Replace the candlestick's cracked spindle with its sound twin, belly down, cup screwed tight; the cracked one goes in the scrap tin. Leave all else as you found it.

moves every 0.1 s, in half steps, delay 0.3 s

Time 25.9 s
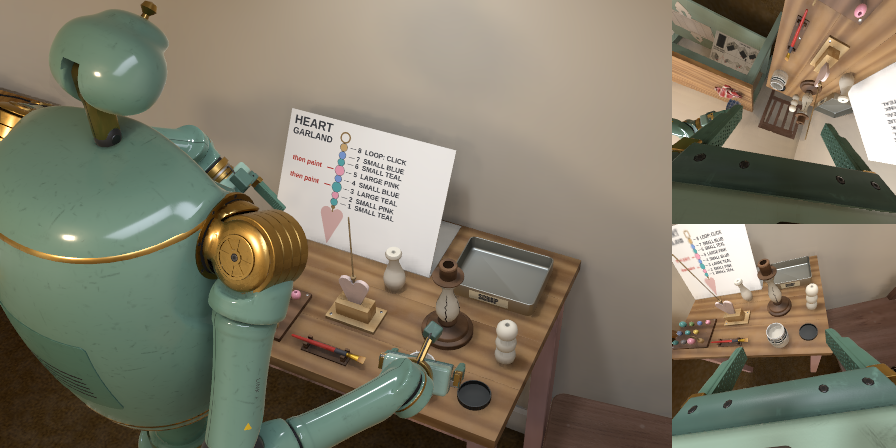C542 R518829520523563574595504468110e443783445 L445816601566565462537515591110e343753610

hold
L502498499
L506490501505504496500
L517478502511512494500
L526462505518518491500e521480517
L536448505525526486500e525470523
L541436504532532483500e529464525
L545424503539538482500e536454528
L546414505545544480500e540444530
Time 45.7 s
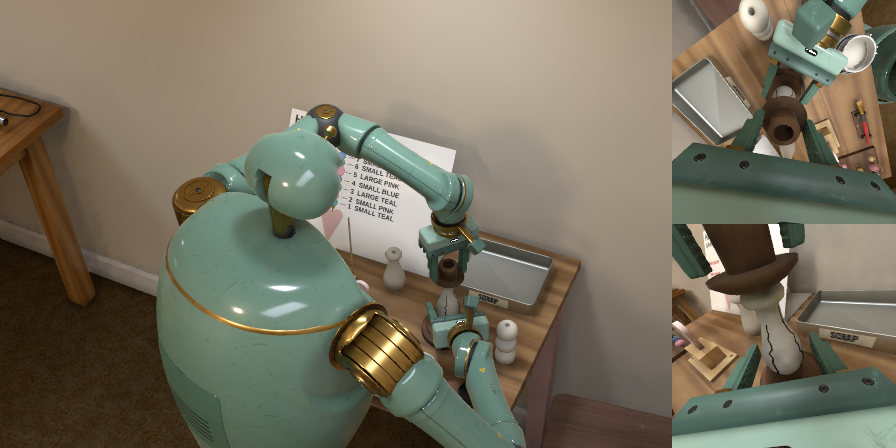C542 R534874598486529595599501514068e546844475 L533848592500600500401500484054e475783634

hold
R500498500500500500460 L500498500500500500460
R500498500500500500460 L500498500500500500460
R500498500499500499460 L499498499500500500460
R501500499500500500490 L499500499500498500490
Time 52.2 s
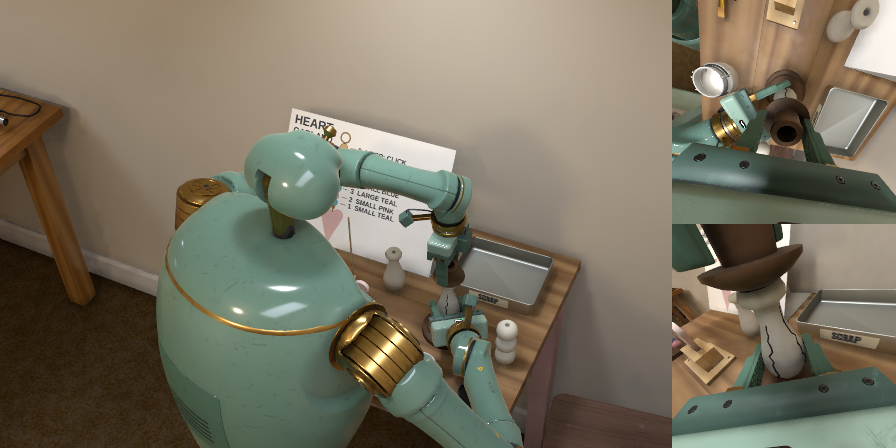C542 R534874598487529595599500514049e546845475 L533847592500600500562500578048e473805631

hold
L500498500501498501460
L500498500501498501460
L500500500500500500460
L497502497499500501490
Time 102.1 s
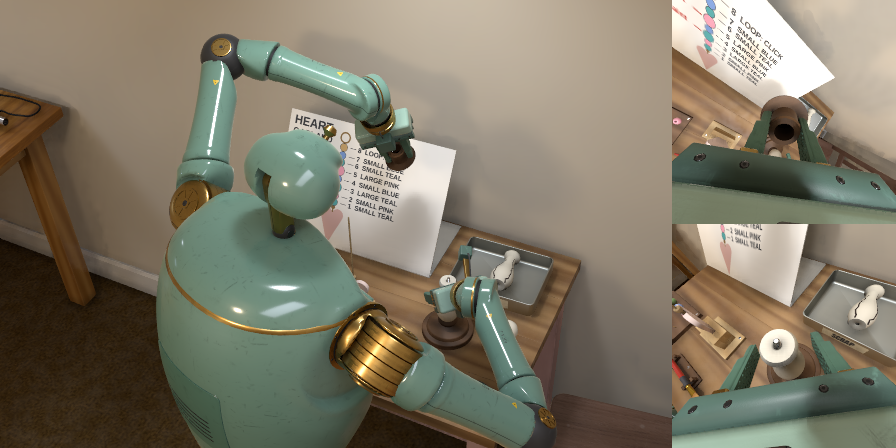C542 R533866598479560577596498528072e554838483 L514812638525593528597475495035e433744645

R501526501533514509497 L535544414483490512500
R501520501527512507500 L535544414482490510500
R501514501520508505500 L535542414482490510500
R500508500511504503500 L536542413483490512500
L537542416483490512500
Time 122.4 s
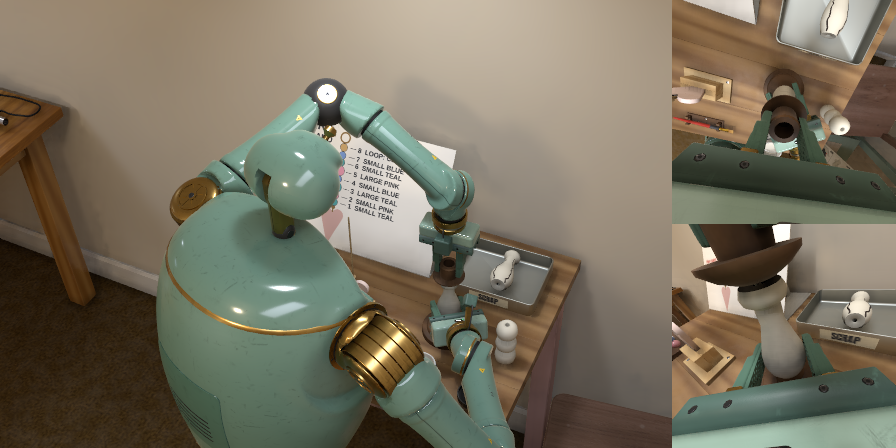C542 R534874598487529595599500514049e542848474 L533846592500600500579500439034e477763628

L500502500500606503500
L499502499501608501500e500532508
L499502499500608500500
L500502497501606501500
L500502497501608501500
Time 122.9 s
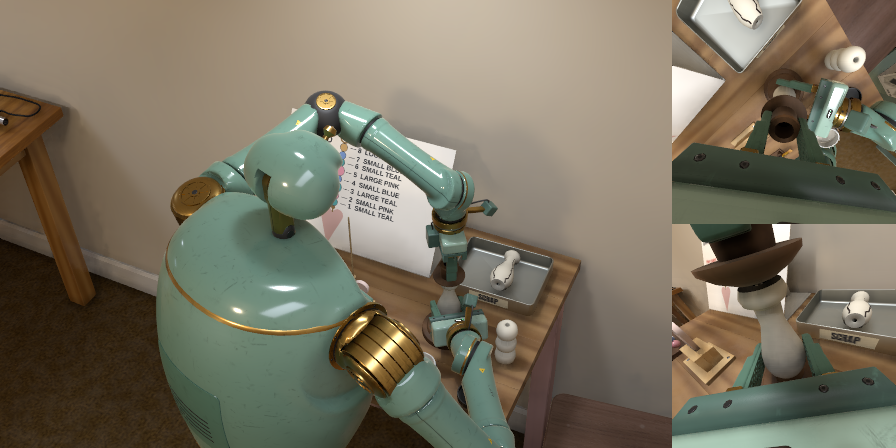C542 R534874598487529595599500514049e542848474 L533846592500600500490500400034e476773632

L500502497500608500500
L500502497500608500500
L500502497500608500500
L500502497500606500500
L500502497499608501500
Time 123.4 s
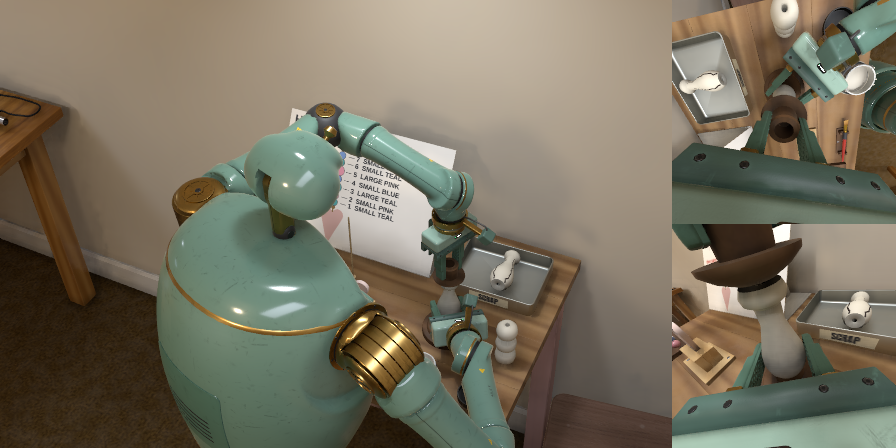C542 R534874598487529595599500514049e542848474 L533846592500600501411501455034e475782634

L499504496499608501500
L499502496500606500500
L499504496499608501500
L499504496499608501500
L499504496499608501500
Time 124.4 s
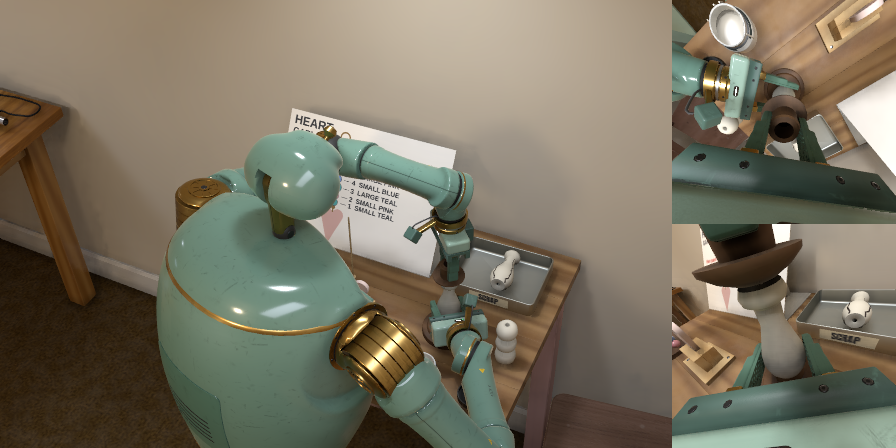C542 R534874598487529595599500514049e542848474 L534846592501600500496500600034e474800633

L499504496497600503500e501536484
L497504494499562501500
L497504494499522501500
hold
hold
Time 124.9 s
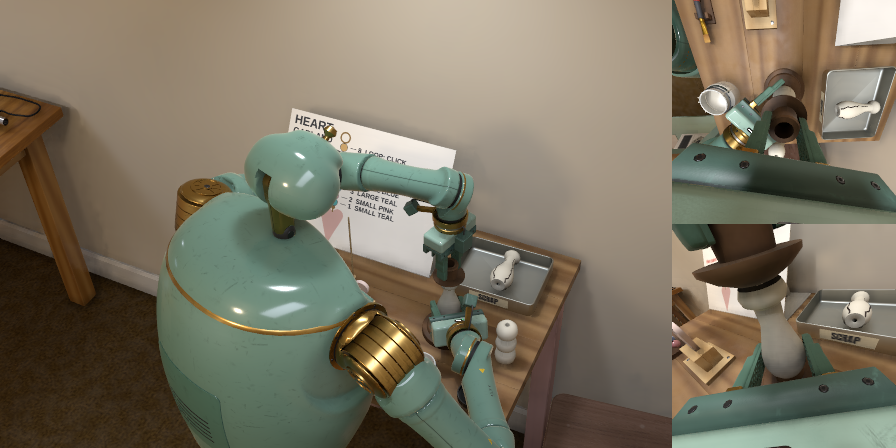C542 R534874598487529595599500514049e542848474 L534846592500600500579500562034e474807630

L500500500500500500500
hold
hold
hold
L499498499500500500514
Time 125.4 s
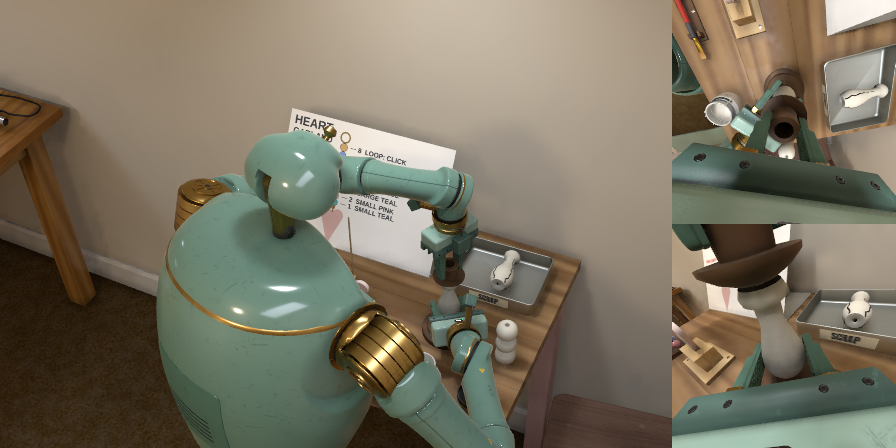C542 R534874598487529595599500514049e542848474 L534846592500600500581500558034e474807630

hold
hold
hold
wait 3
L500500500
L500500500500496500500
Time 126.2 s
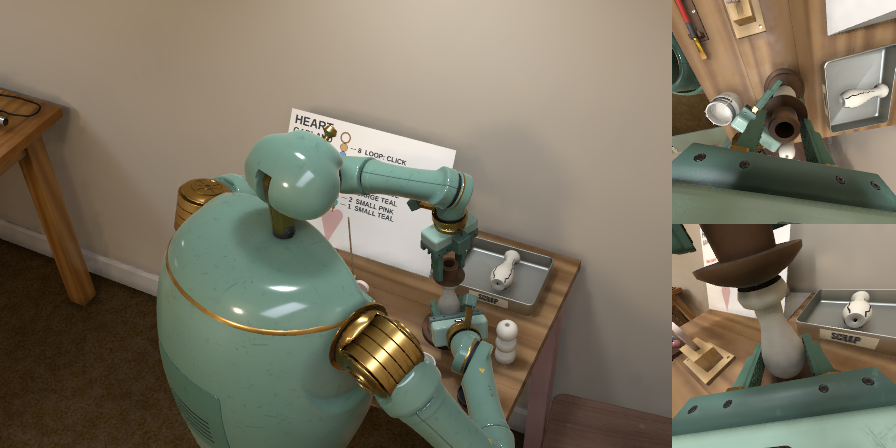C542 R534874598487529595599500514049e542848474 L534846592500600500581500558048e474807630

L500502497499464501500
L499504496499422501500
L499502499500398500500
L499500499501394499500
L500498500500392500500
L500498500500394500500
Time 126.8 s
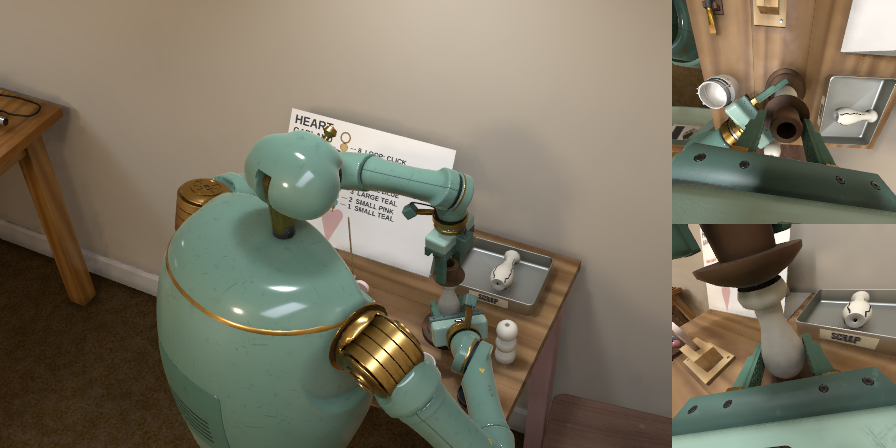C542 R534874598487529595599500514049e542848474 L533846592500600499545501589048e474803631

L501498501500394500500e500474506
L500498500500394500500
L499498501500392500500
L499498501501392499500
L500500500501394499500
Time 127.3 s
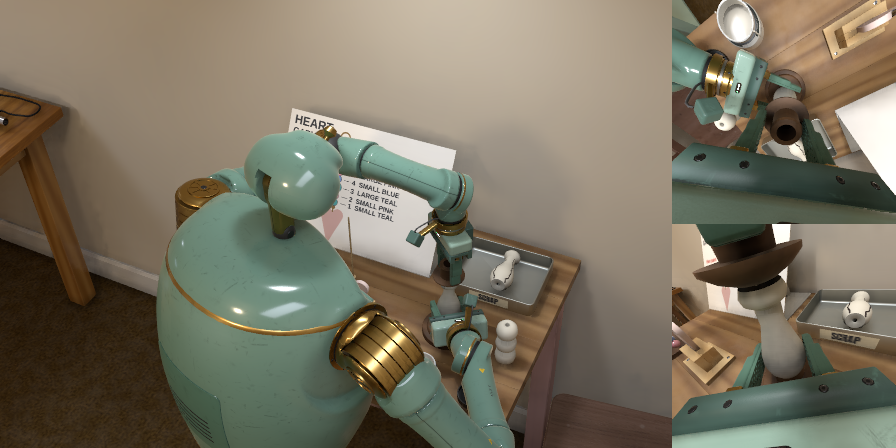C542 R534874598487529595599500514049e542848474 L533846592500600499449501586048e474795633

L500500500500394500500
L500498500500394500500
L500498500500394500500
L500498500500394500500
L500498500499394499500
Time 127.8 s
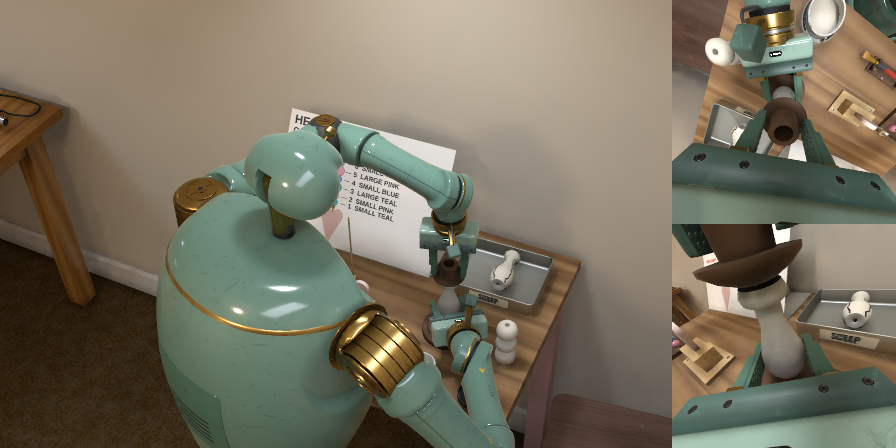C542 R534874598487529595599500514049e542848474 L533846592501600501400501502048e475785634

L500498500499392499500
L499500501500394500500
L500498503500392500500
L500498500500394500500
L500498500500394500500
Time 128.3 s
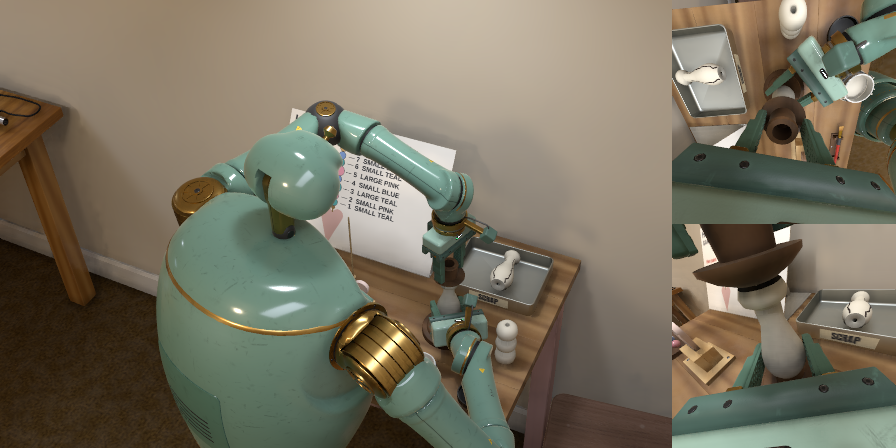C542 R534874598487529595599500514049e542848474 L533846592500600501444501417048e476776632

L500498500499394499500
L500498500499394499500
L499498499500394500500
L500498500500394500500
L500498500500394500500
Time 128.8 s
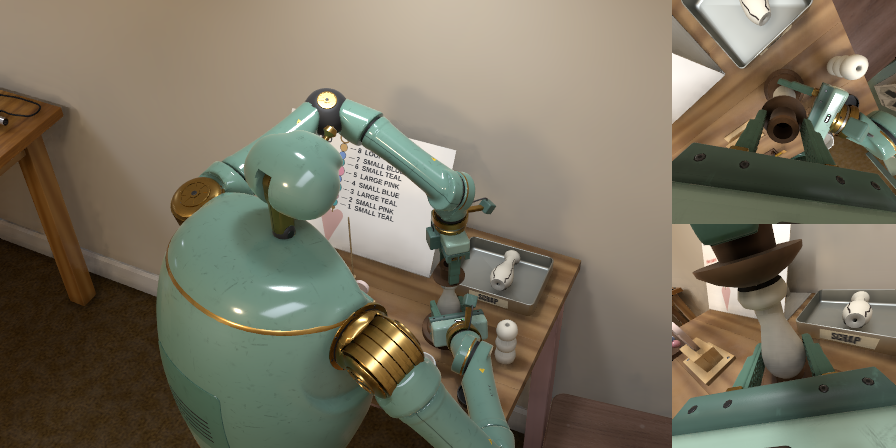C542 R534874598487529595599500514049e542848474 L533846592500600500540500408048e477767629

L500498500499396499500
L500500500500396497500
L500500500500430500500
L500498500500472500500
hold
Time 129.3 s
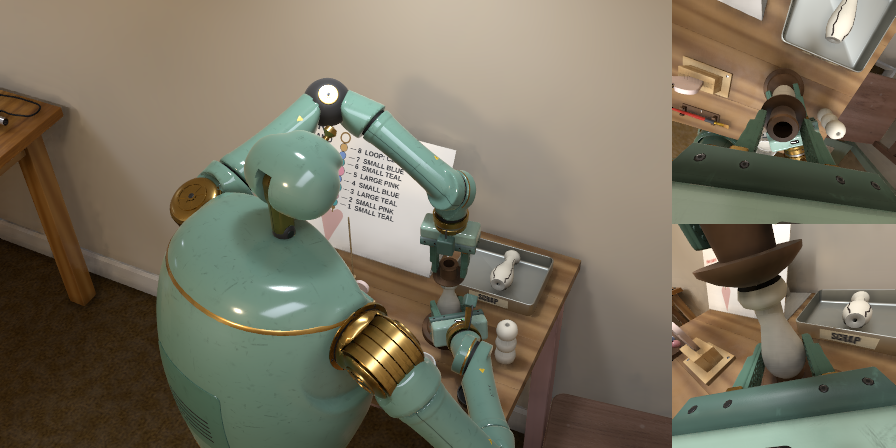C542 R534874598487529595599500514049e542848474 L533846592500600500599500483048e478757623

L497500500500500500460
L499500499500500500460
L500500500500502500460
hold
L500500500500504500500
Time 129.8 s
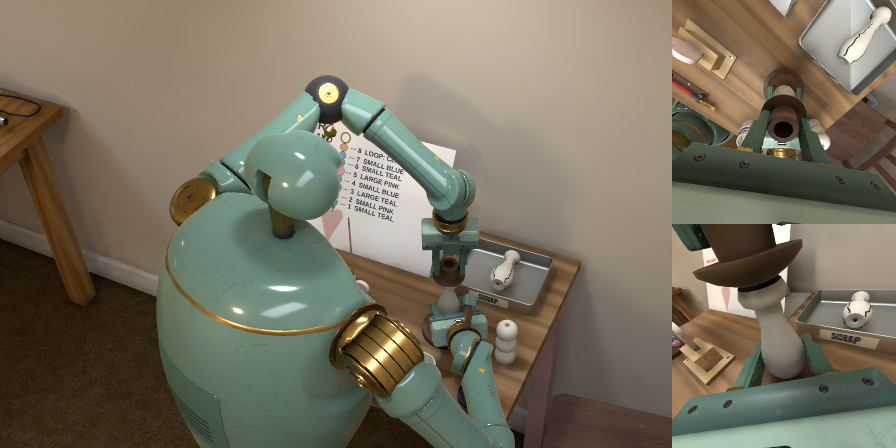C542 R534874598487529595599500514049e542848474 L533846592499600500600501496035e478756622

L500500500500536500500
L500500500500578500500
L500500500501602501500
L501500499501608501500
L500500500501606501500
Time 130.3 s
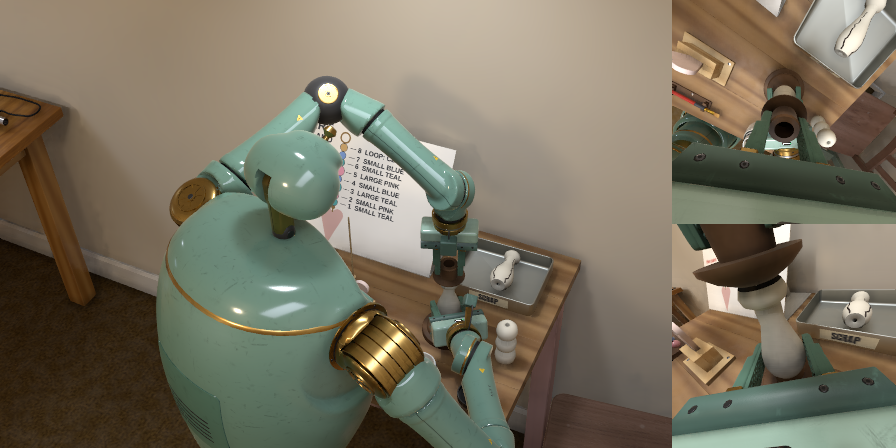C542 R534874598487529595599500514049e542848474 L533846592500600500595500468035e477759625

L500502500501608501500
L500502500501608501500e497534514
L500502500501606501500
L501502499501608501500
L500502497501606501500
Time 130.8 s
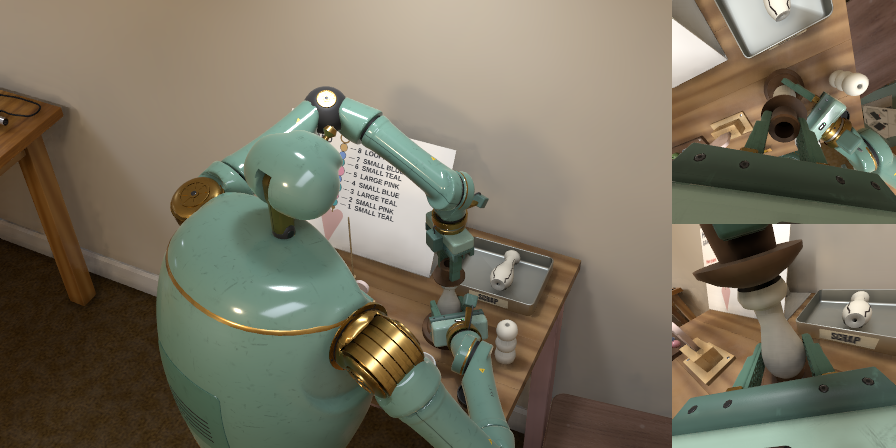C542 R534874598487529595599500514049e542848474 L533846592500600500524500403035e476769630

L500502497501606501500
L499502499501608501500
L499504499500608500500
L500504497500608500500
L500502497501608501500
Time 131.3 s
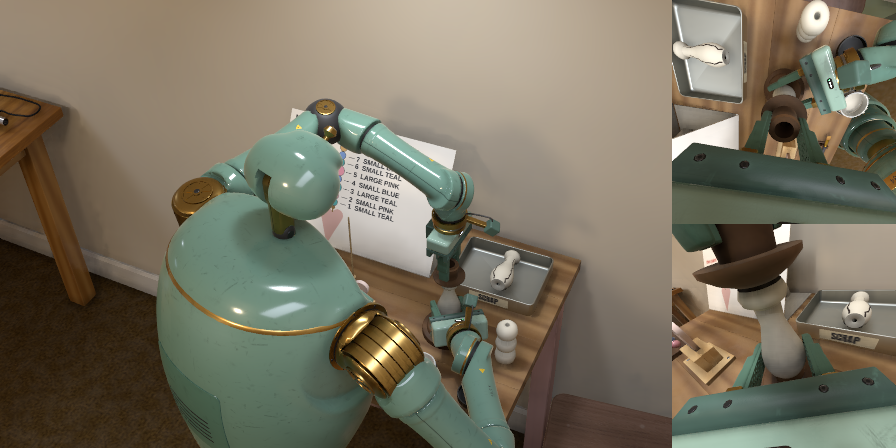C542 R534874598487529595599500514049e542848474 L533846592500600501431501427035e475779633

L500504497500606500500
L499504496500606500500
L499504496500608500500
L499504496500606500500
L499504496499606501500
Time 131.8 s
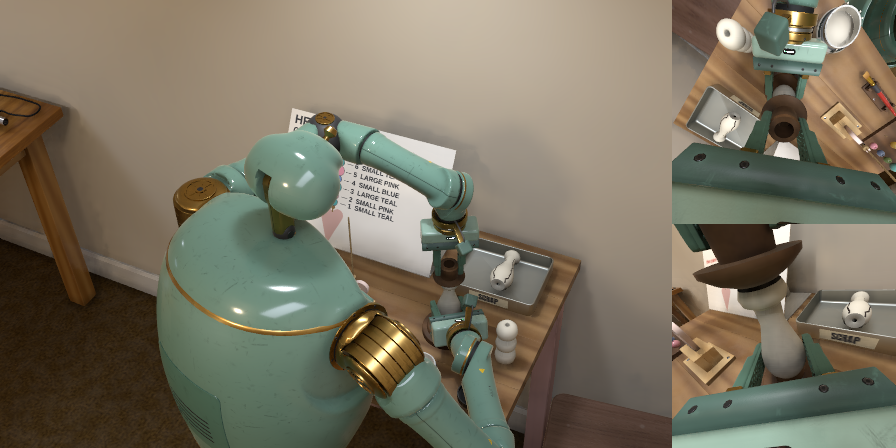C542 R534874598487529595599500514049e542848474 L533846592501600500402501519035e474788634

L499504496499608501500
L497504494499608501500
L497504494499608501500
L497504494499608501500
L497504494499608501500
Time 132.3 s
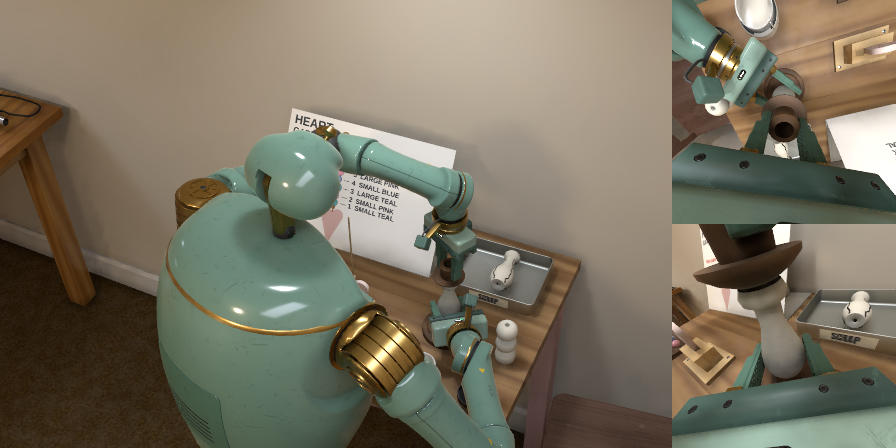C542 R534874598487529595599500514049e542848474 L534846592500600500463500593035e474796633

L497504494499608501500
L497504494499608501500
L497504494499606501500
L497504494499572501500
L497504494499528501500
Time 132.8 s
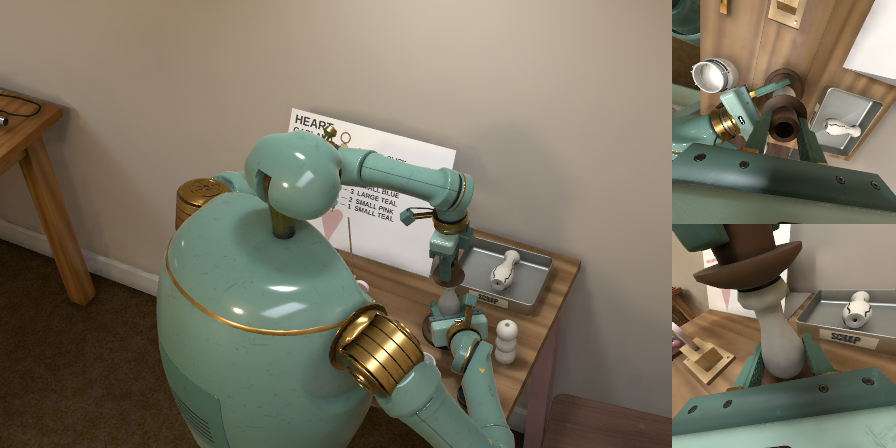C542 R534874598487529595599500514049e542848474 L534846592500600500558500581035e474804631

hold
hold
L500500500500500500500
hold
hold
hold
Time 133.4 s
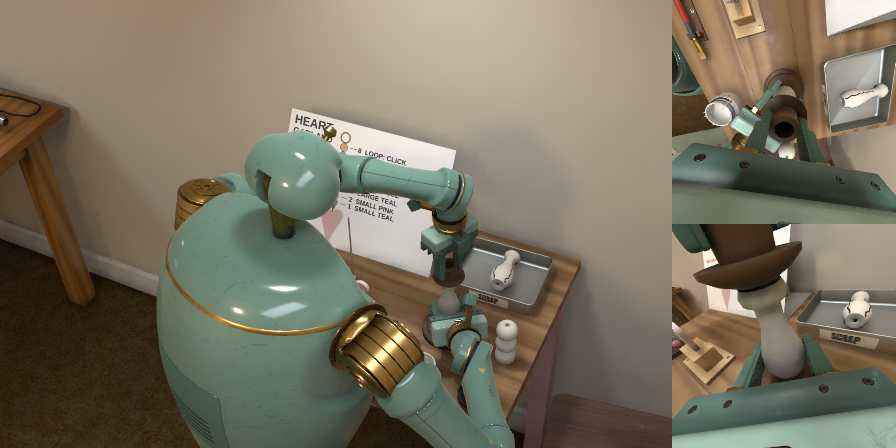C542 R534874598487529595599500514049e542848474 L534846592500600500581499558035e474807630

hold
L500500500500500500500
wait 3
L499500499500500500513
hold
hold
L500498500
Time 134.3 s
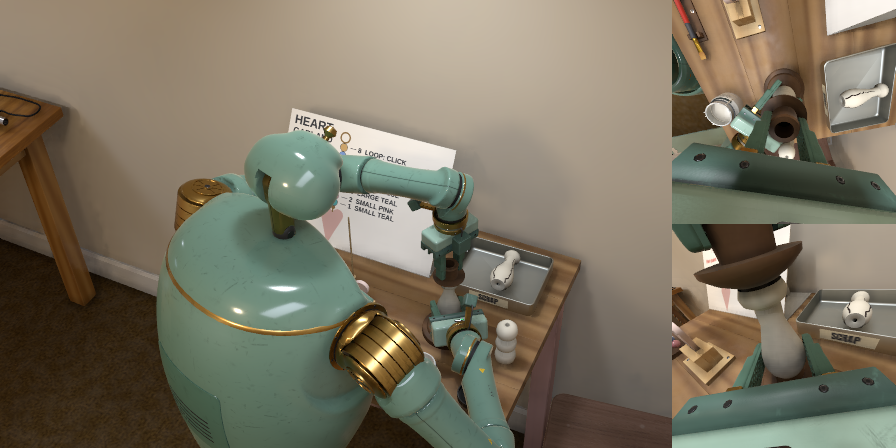C542 R534874598487529595599500514049e542848474 L534846592500600500582500558046e474807630

L500498500500482500500
L499502496499442501500
L499504496500408500500
L499502499500394500500
L500498500500392500500
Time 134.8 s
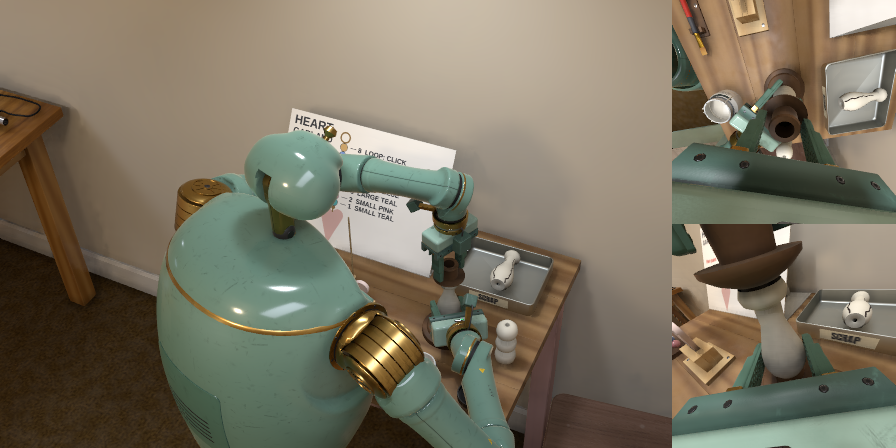C542 R534874598487529595599500514049e542848474 L534846592500600499569501573048e474805631

L500498500500394500500
L500498500501392499500
L499498501501394499500e499474507
L499498501500394500500
L500500500500392500500
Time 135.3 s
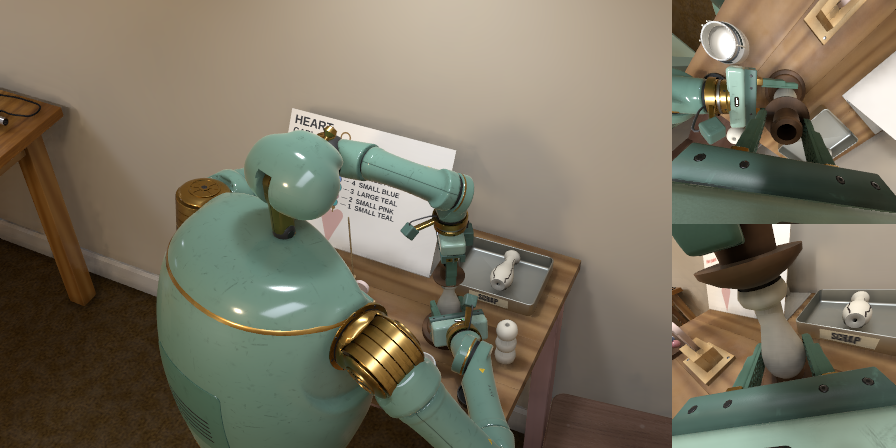C542 R534874598487529595599500514049e542848474 L533847592500600500476500597048e474796633

L500498500500394500500
L500498500500394500500
L500500500500394500500
L500500500501394499500
L500498500501394499500
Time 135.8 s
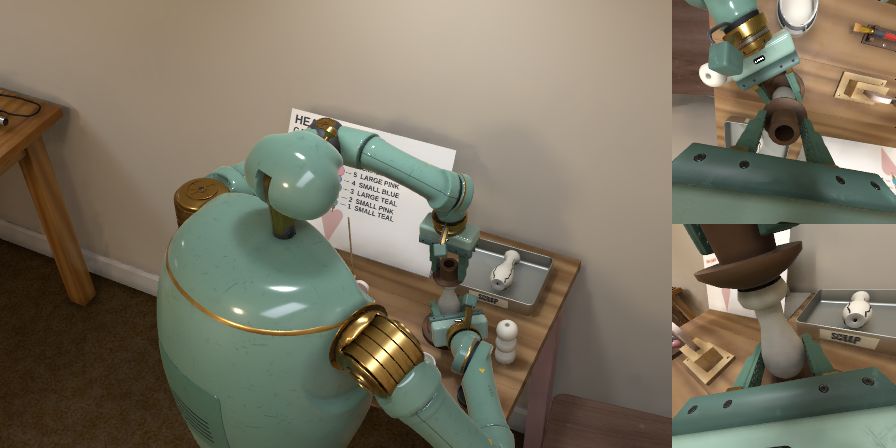C542 R534874598487529595599500514049e542848474 L533846592500600500405500532048e475787634

L500498500499394499500
L500498500499394499500
L499498501500394500500
L499498501500394500500
L500498500500394500500
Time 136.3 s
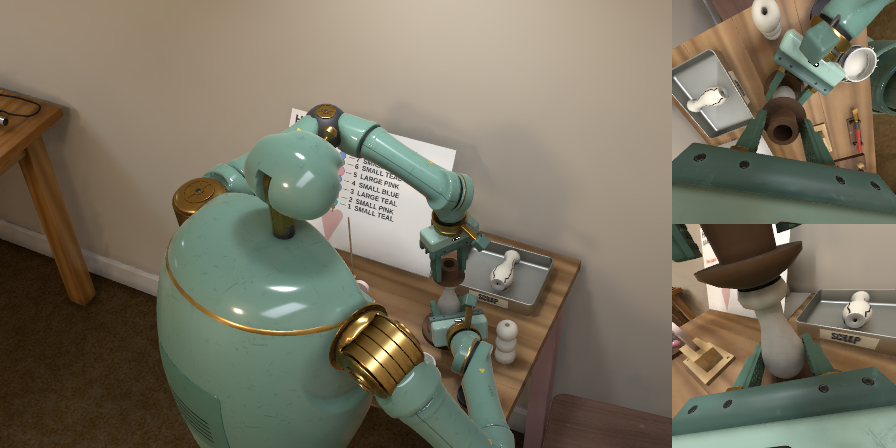C542 R534874598487529595599500514049e542848474 L534847592501600500422501438048e475778633

L500498500500392500500
L500498500499394499500
L500498500499394499500
L500500500500394500500
L500498500500392500500
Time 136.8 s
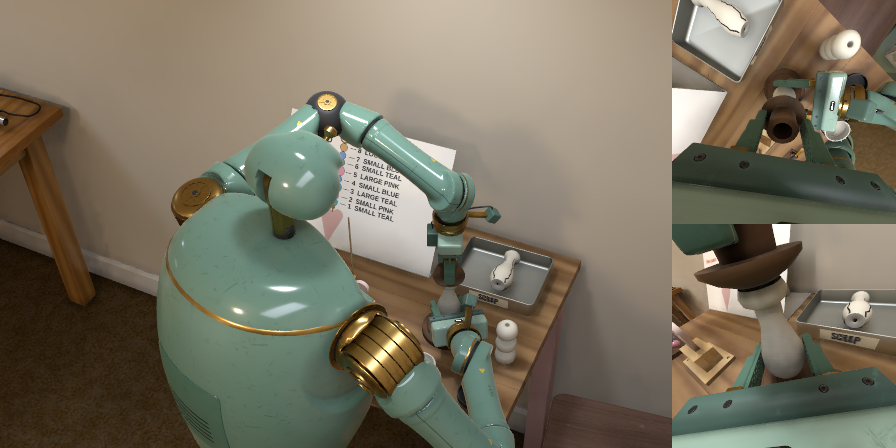C542 R534874598487529595599500514049e542848474 L533847592500600501510501401048e476769630

L500498500499392499500
L499498499499394499500
L500498500500394500500
L500498500500412500500
L500500500500450500500
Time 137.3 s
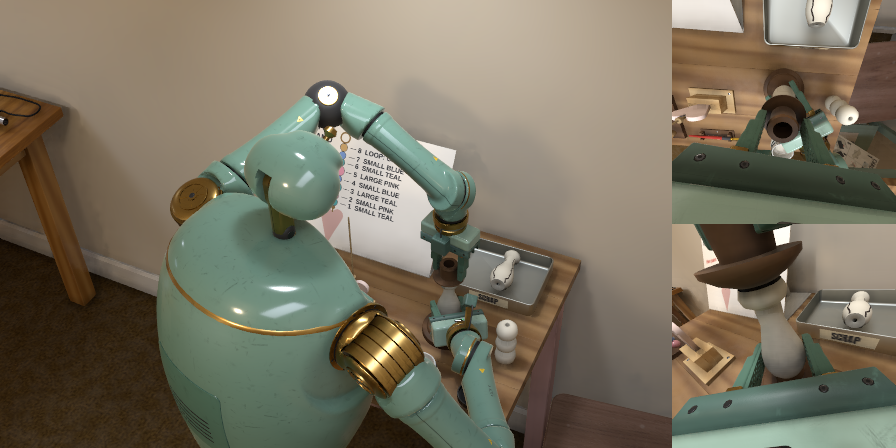C542 R534874598487529595599500514049e542848474 L533847592499600500590500456048e478760625

hold
hold
L500498500501502499460
L500498500500500500460
L500498500500500500490
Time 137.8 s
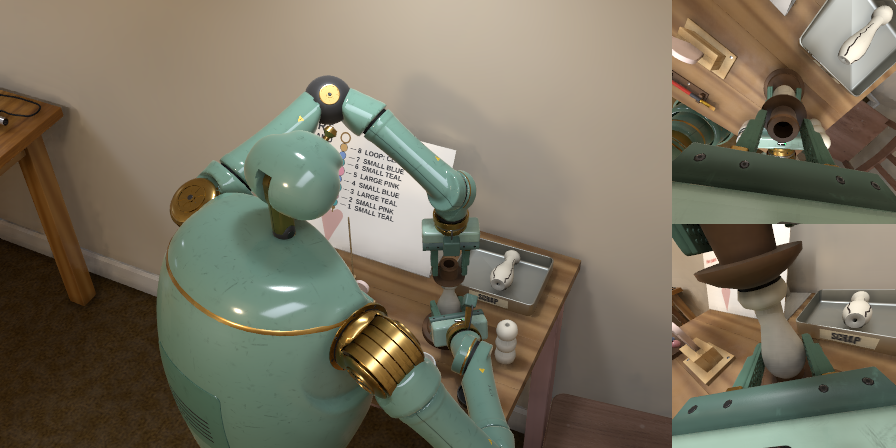C542 R534874598487529595599500514049e542848474 L533847592499600500600501496048e478756622

L500498500500500500490
L500498500500518500490
L500500500500558500500
L500500500500592500500e498528520
L500500500500606500500
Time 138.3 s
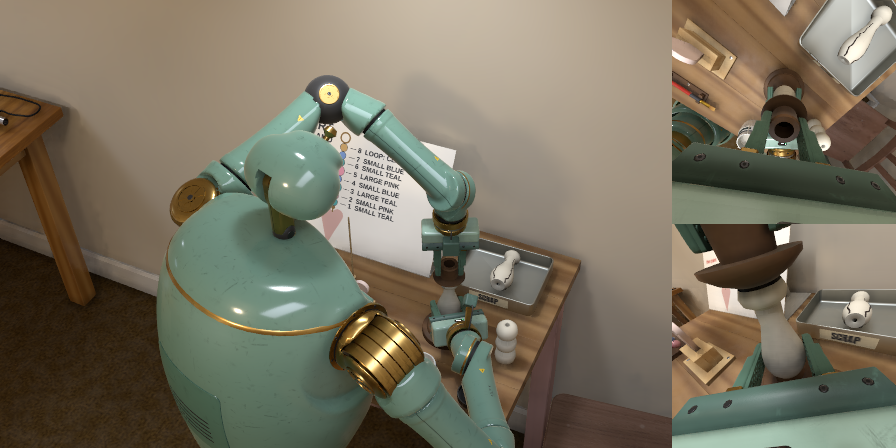C542 R534874598487529595599500514049e542848474 L533847592499600500600501491035e478756622

L500500500501608501500
L500500500501608501500
L500500500500606503500
L500500500500606503500
L499502499501608501500
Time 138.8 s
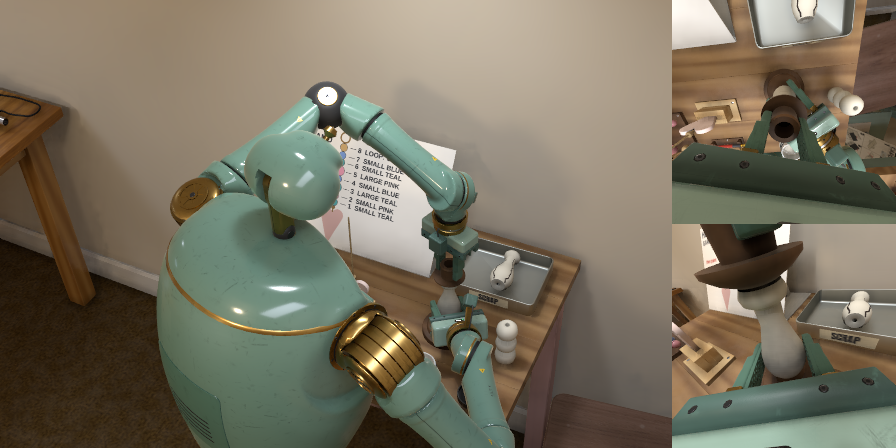C542 R534874598487529595599500514049e542848474 L533846592500600501551501414035e477765628

L499502499501606501500
L499502499500606503500
L499502499501608501500
L500502497500608500500
L500502497501608501500
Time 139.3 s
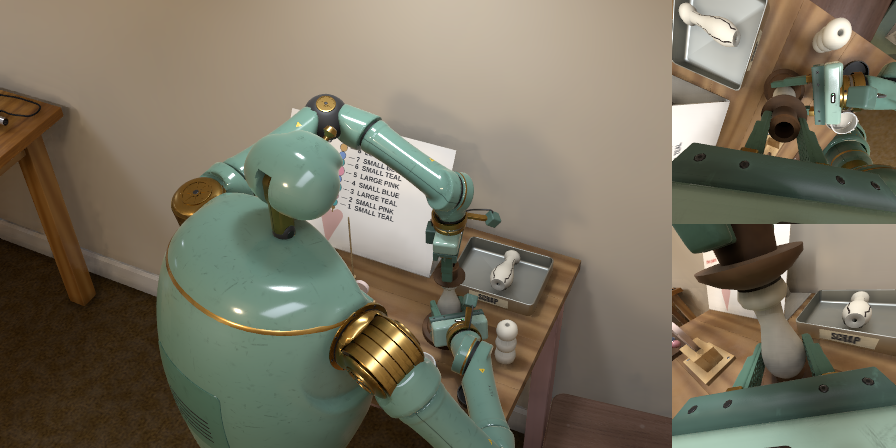C542 R534874598487529595599500514049e542848474 L533846592500600500456500410035e476775632

L500502497500606500500
L500502497500608500500
L499502496500608500500
L499502496500608500500
L499502496500608500500
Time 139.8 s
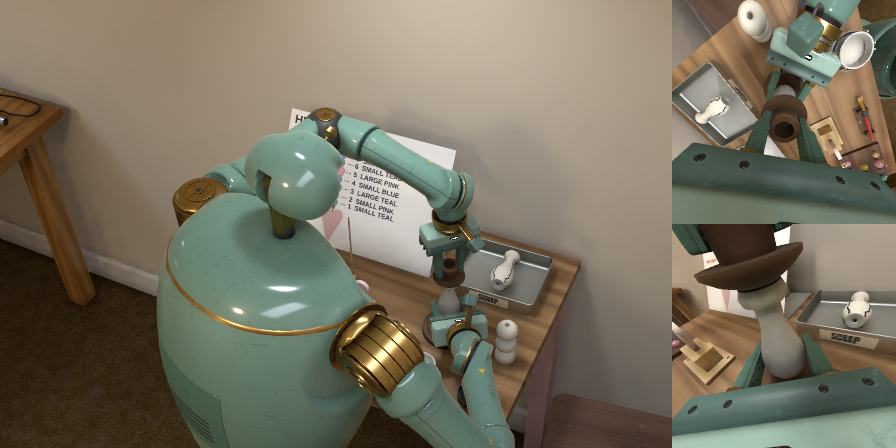C542 R534874598487529595599500514049e542848474 L534846592501600500401501489035e475785634

L499502496499608501500
L499502496499606501500
L497502494499606501500
L497502494499608501500
L497502494499608501500
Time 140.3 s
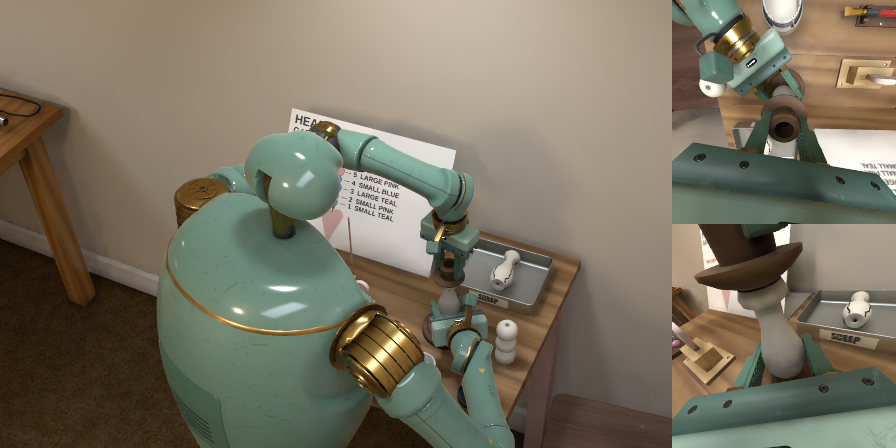C542 R534874598487529595599500514049e542848474 L534846592501600500437500578035e474793634

L497502494499608501500
L497502494499608501500
L497504494499608501500
L497504494497608503500
L496502496499592501500
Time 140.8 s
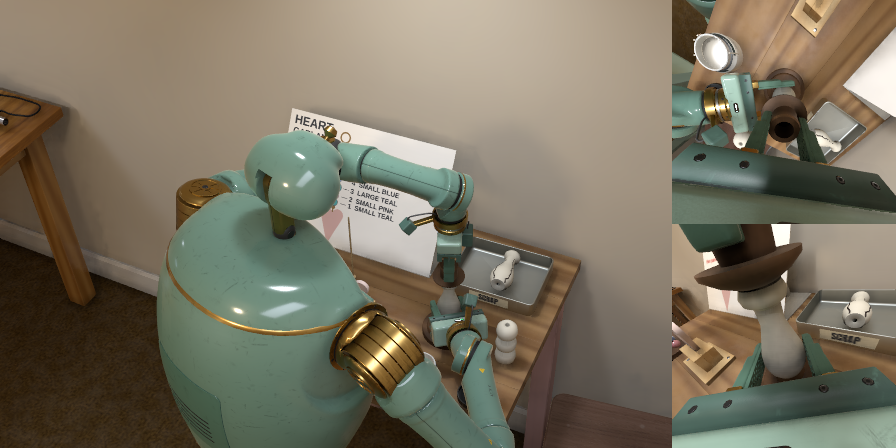C542 R534874598487529595599500514049e542848474 L534846592500600500532500595035e474801632

L497502494499552501500
hold
hold
L500500500500500500500
hold
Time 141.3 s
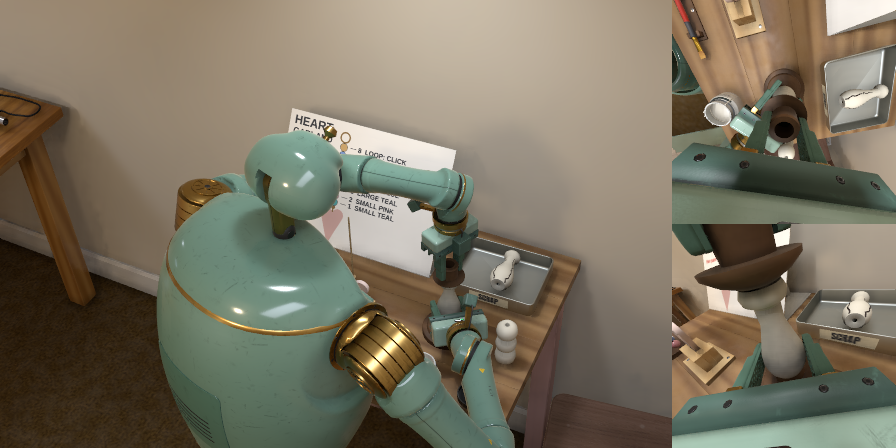C542 R534874598487529595599500514049e542848474 L534846592500600500581500558035e474806630

hold
hold
L499498499500500500513
hold
hold
hold
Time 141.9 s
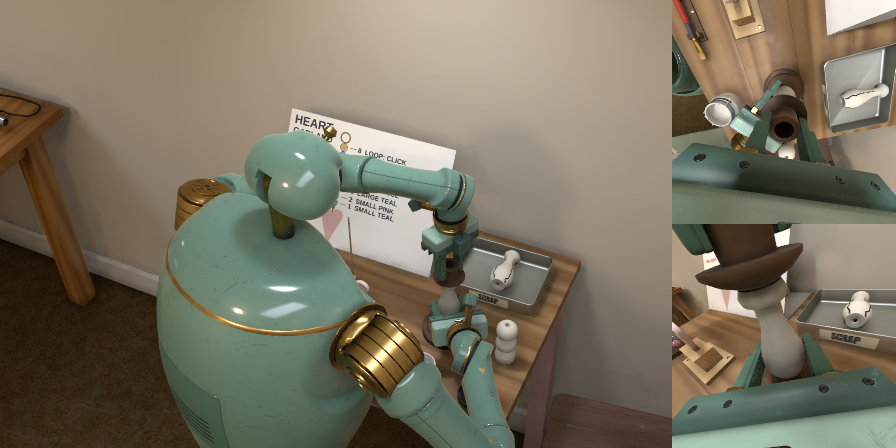C542 R534874598487529595599500514049e542848474 L534846592500600500581500558035e474806630

hold
L499502499500470500500
L499502496500426500500
L497502497500400500500
L499500499500394500500
L500500500499390499500
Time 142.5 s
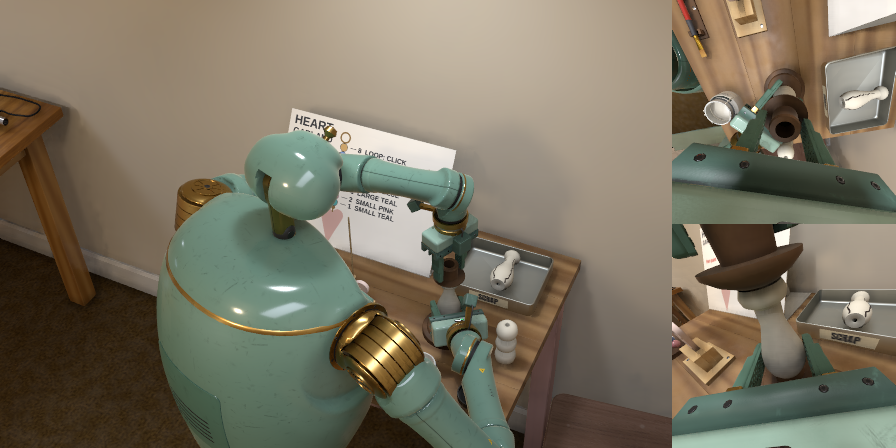C542 R534874598487529595599500514049e542848474 L534847592500600500571500571048e474804631

L500498500499390499500
L499498501500390500500
L500498500500390500500e501472504
L500498500500392500500
L500500500500394500500
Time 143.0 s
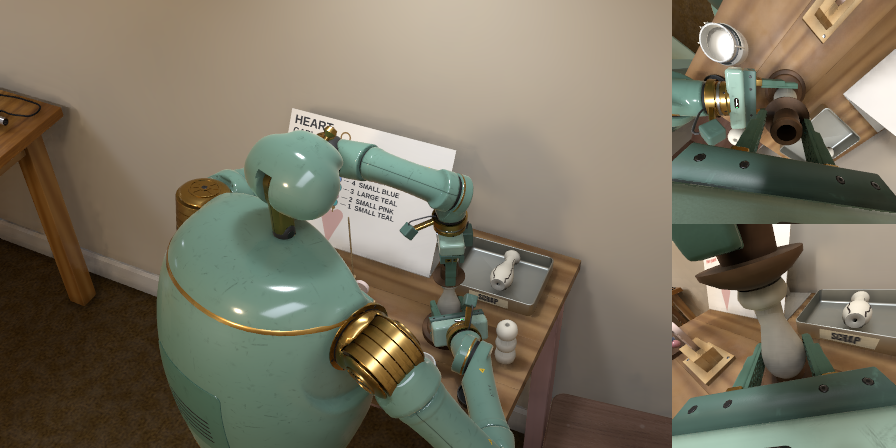C542 R534874598487529595599500514049e542848474 L533847592500600499478501598048e474795634

L500500500500392500500
L500498500500392500500
L500498500500392500500
L499498501500392500500
L499498501500392500500
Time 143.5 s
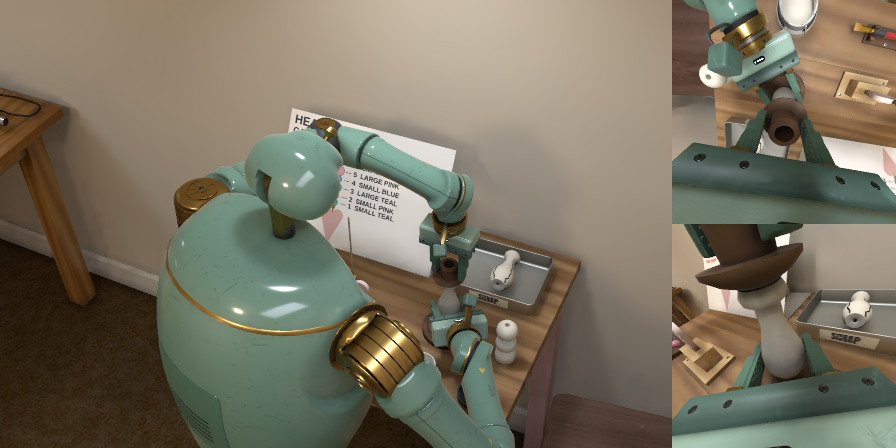C542 R534874598487529595599500514049e542848474 L534847592501600500406501533048e475787634

L500498500500390500500
L500498500500390500500
L500498500500392500500
L500500500500392500500
L500500500500392500500
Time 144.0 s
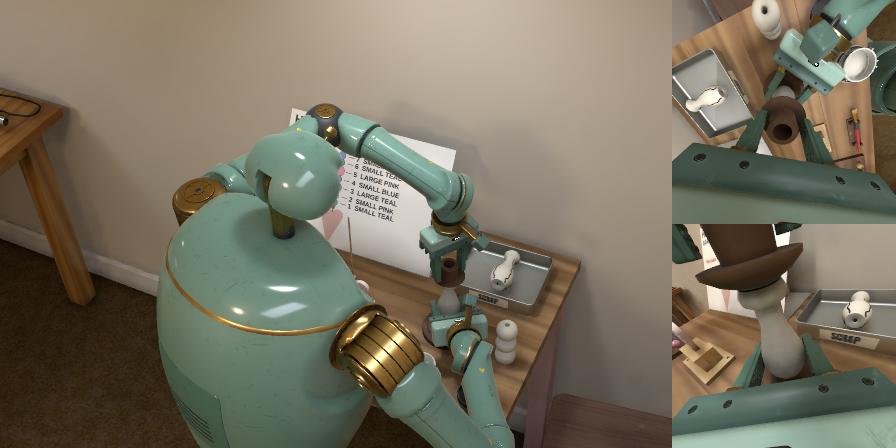C542 R534874598487529595599500514049e542848474 L533847592500600500423500436048e475777633

L499498501500392500500
L499498501500390500500
L500498500501390499500
L500498500500392497500
L500498500499392499500
